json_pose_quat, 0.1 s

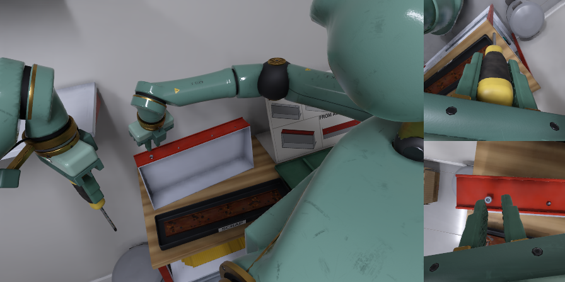R 578 71 1087, 38 1 -92, 5 -100 1, 18. L 395 267 1212, 0 0 -100, 95 32 0, 29. Base. Camera 17 242 1568, 62 -43 -66, -61 -79 -7
{"right": {"position": [0.578, 0.071, 1.087], "rotation": [0.001, -0.980, -0.028, -0.196], "gripper": 0.018}, "left": {"position": [0.395, 0.267, 1.212], "rotation": [0.001, 0.581, 0.814, -0.001], "gripper": 0.029}, "base": [0.000, 0.000, 0.000]}

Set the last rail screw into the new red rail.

{"right": {"position": [0.579, 0.069, 1.087], "rotation": [0.002, -0.980, -0.027, -0.197]}, "left": {"position": [0.396, 0.265, 1.213], "rotation": [0.000, 0.581, 0.814, 0.000], "gripper": 0.000}, "base": [0.000, 0.000, -0.072]}
